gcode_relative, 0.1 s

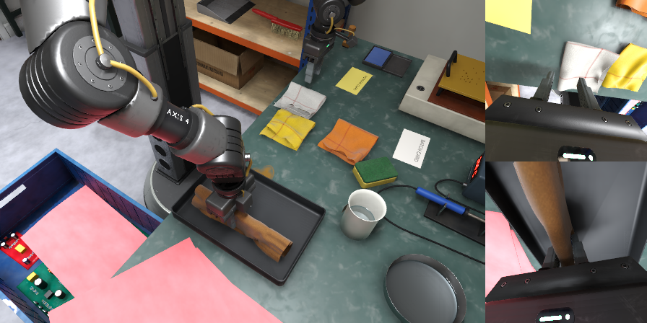R 409 -329 35, 10 0 -100, 4 100 0, 22. L 333 192 76, -1 -7 -100, -1 -100 7, 45. Base. Camera 637 -634 741, -35 51 -79, 83 56 0

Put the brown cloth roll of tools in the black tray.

T1 G91 G1 X0.8 Y-2.9 Z-2.1 A0.0 B0.0 C0.0 S18.2
